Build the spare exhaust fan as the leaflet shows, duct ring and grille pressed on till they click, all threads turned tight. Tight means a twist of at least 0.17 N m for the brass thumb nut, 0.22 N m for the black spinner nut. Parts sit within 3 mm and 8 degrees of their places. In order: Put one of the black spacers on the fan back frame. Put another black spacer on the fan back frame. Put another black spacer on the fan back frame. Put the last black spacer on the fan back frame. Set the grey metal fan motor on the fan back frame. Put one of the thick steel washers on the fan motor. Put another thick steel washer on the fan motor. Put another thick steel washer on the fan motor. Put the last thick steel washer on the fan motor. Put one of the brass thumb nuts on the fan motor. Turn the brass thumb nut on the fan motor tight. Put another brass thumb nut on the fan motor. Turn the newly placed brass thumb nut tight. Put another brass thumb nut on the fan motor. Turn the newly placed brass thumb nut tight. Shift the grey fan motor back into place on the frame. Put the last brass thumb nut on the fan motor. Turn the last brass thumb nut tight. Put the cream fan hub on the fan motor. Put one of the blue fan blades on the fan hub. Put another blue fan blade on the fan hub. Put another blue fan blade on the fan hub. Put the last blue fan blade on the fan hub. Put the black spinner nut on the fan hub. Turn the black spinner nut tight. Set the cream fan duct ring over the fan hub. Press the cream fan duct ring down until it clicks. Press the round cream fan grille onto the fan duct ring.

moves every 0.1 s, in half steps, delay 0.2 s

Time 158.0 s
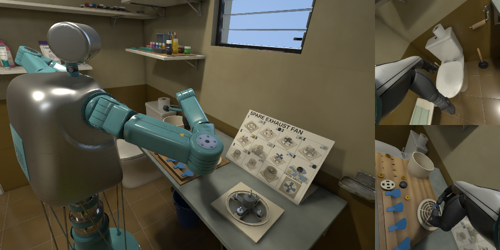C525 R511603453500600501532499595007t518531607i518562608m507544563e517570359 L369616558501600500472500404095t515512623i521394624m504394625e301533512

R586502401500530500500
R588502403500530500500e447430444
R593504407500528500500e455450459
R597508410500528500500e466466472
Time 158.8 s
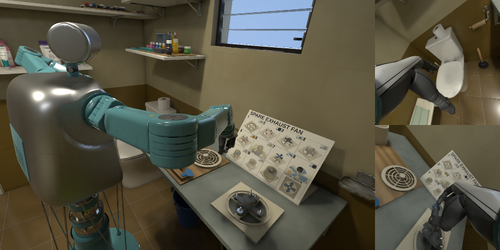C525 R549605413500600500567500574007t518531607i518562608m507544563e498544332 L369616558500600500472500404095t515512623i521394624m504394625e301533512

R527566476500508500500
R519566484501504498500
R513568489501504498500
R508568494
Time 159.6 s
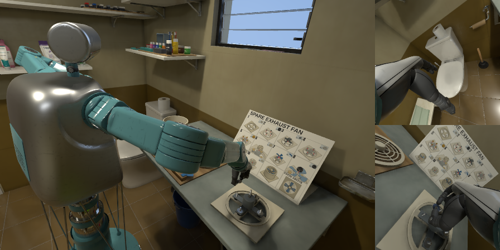C525 R561633402500600500576500565007t518531607i518562608m507544563e503551336 L369616558500600500472500404095t515512623i521394624m504394625e301533512

R500526500
R500514500
R500506500
R500502500
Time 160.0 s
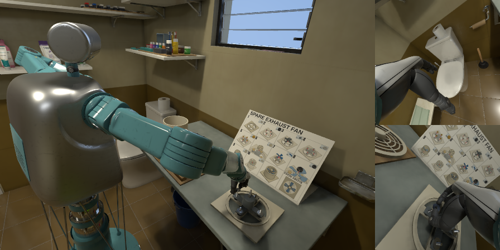C525 R562642402500600500576500565007t518531607i518562608m507544563e505555338 L369616558500600500472500404095t515512623i521394624m504394625e301533512

hold
hold
R501506498
R502512499
R502514501
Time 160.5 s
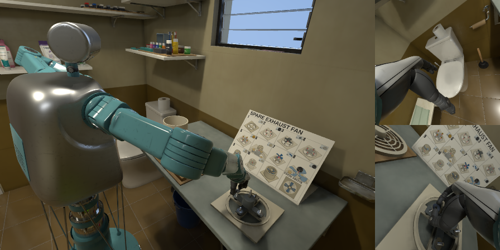C525 R562643402500600500576500565007t518531607i518562608m507544563e505556338 L369616558500600500472500404095t515512623i521394624m504394625e301533512

R500512500
hold
hold
hold
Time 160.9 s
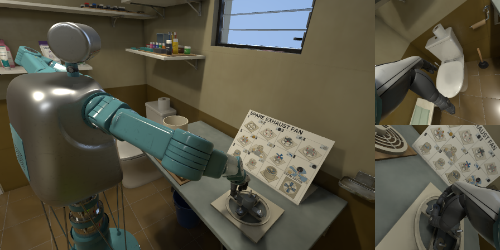C525 R562646401500600500576500565007t518531607i518562608m507544563e506557339 L369616558500600500472500404095t515512623i521394624m504394625e301533512

hold
R500508500t499506497i501493496m500501500
R500514500t499509495i501489494
R500518500i502489494
R500516500t500508496i502491496
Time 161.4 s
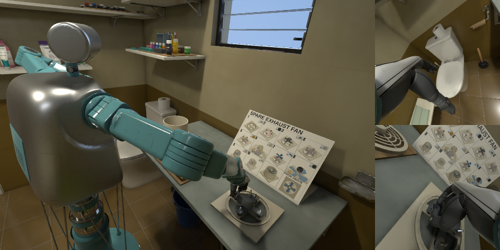C525 R562647401500600500576500565007t518531607i518562608m507544563e506558339 L369616558500600500472500404095t515512623i521394624m504394625e301533512

R500512500t500503499i501497499
R500506500t501499500i500501500
Rt500498500
R500500500t500497500i499503500
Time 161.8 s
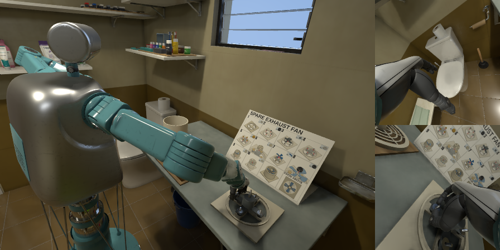C525 R562650401500600500576500565007t517531607i518562608m507545563e507559340 L369616558500600500472500404095t515512623i521394624m504394625e301533512

R500490500t500495500i499506500m500499503
R500478500t500497500m500499507
R500472500m500498507
R500476500m500500506
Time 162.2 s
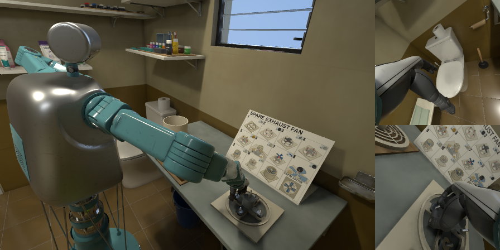C525 R562649401500600500576500565012t518528607i518565608m507544564e507559340 L369616558500600500472500404095t515512623i521394624m504394625e301533512

R500486500m500500505
hold
R500498500
hold
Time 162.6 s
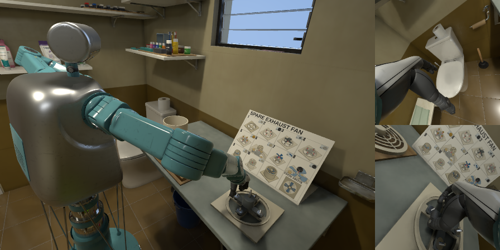C525 R562645401500600500576500565015t518526607i517568608m507543572e506557339 L369616558500600500472500404095t515512623i521394624m504394625e301533512

hold
Rt500499501i500501502m500500501
Rt500494508i499509510m499501511
Rt500481516i501523517m498511532
Rt499470515i504530513m499540546
Rt500471508i506526505m501559537
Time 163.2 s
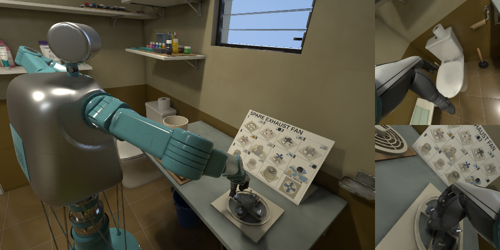C525 R562645401500600500576500565018t518524609i517571612m506543577e506556339 L369616558500600500472500404095t515512623i521394624m504394625e301533512

Rt499480501i506512501m502545518
Rt498491499i503505499m502525502
Rm500511500
Rm500507500
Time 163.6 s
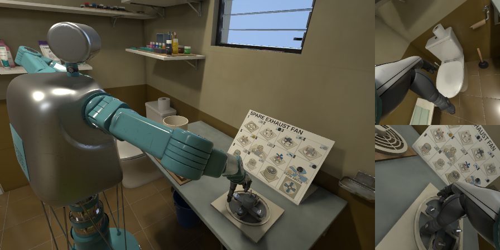C525 R562645401500600500576500565094t517491624i522604625m506595626e506556339 L369616558500600500472500404095t515512623i521394624m504394625e301533512

hold
R507500506500494500500t500505501i500491501m500492500
R516498517500486500500t500511501i500485501m500488500
R528484528500476500500t500515501i500486501m500489500
